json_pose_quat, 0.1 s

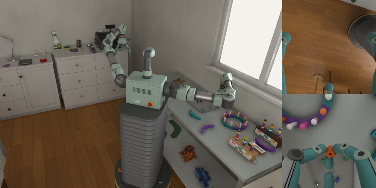R 300 -565 136, 1 1 -100, -11 99 0, 16, tips 0 -15 147, 14 9 147, -15 9 147. L 498 414 399, 0 0 -100, 0 -100 0, 142, tips 0 82 147, 71 -41 147, -71 -41 147. Base. Camera -1323 -427 1044, 82 29 -49, 34 -94 2
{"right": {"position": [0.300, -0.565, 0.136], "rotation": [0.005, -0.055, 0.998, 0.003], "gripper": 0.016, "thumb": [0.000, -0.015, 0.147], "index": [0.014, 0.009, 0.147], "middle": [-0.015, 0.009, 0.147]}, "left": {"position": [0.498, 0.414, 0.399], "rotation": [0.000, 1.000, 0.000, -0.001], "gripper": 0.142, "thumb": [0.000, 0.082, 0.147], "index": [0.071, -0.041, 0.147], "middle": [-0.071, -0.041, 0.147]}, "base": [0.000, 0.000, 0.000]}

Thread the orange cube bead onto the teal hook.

{"right": {"position": [0.252, -0.609, 0.148], "rotation": [0.000, -0.021, 1.000, -0.001], "gripper": 0.001, "thumb": [0.000, -0.011, 0.145], "index": [0.009, 0.007, 0.145], "middle": [-0.010, 0.006, 0.145]}}
